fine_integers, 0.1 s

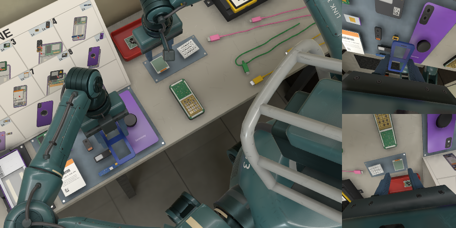R 481 -38 102, 0 0 -100, 20 98 0, 47. L 395 190 69, -34 6 -94, -19 -98 1, 49. Base. Camera 92 280 1059, 24 -22 -94, -68 -73 0
48110,-3833,10219,3088,31218,7,4700,39500,18971,6893,-30570,2976,5416,4879,0,0,0

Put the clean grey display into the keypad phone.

48110,-3833,6319,3088,31218,7,4700,39485,18963,6916,-30573,2992,5394,3962,0,10,-1
